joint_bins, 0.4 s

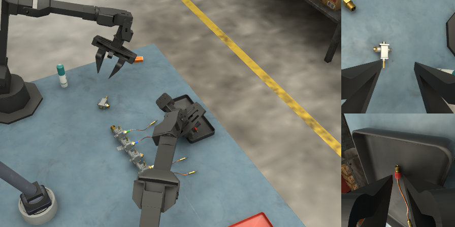R joints 50 56 46 -23 44 -32, 548 22 20, 57 26 -78, -81 2 -58, 13. L joints 21 18 89 13 100 64, 366 305 132, -49 -4 -87, -61 73 31, 40. Camera -7 -686 1050, 37 57 -73, 85 -53 2

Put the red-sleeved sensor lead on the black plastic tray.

129 111 127 136 148 119 129 128 128 128 128 128 128 153
